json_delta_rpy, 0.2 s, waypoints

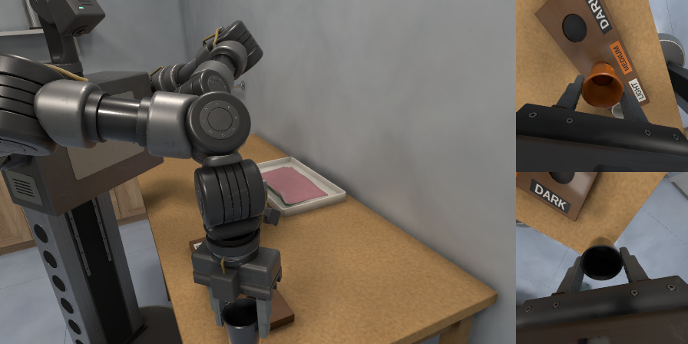R 652 -230 129, 0 0 -100, 99 13 0, 57. L 511 -38 125, 0 0 -100, -99 -13 0, 57. Base. Camera 879 -542 526, -47 79 -40, 87 48 -6

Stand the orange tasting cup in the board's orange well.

{"right": {"position": {"x": -0.7, "y": 0.6, "z": 0.9}, "rotation": {"roll": 0.0, "pitch": -0.2, "yaw": -0.1}, "grip": 0.43}, "left": {"position": {"x": -4.9, "y": 8.7, "z": -30.0}, "rotation": {"roll": 0.0, "pitch": -0.1, "yaw": 0.0}, "grip": 0.43}, "base": {"forward": 0.2, "left": 0.0, "turn_left": 0.0}}
